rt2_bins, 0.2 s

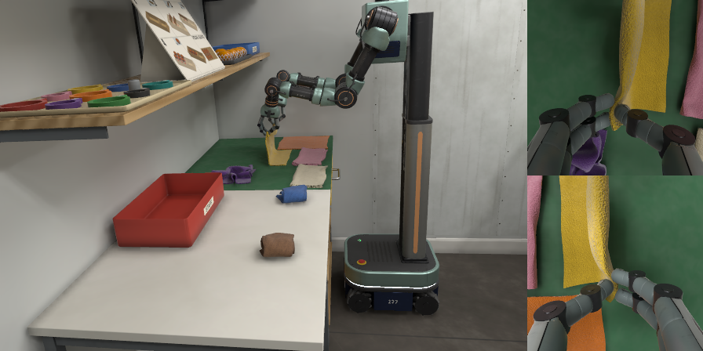R 583 -108 165, 23 31 -92, 97 0 24, 0, tips 0 -10 143, 12 4 146, -12 7 144. L 582 113 166, 23 -31 -92, -97 0 -24, 0, tips 0 8 142, 12 -9 145, -12 -9 145. Base. Camera 242 2077 630, 18 -93 -32, -98 -16 -7

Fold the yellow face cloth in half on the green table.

0 142 128 115 119 127 126 255 128 128 128 128 128 128 128 128 128 143 128 114 136 127 131 255 128 128 128 128 128 128 128 128 128 128 128 128
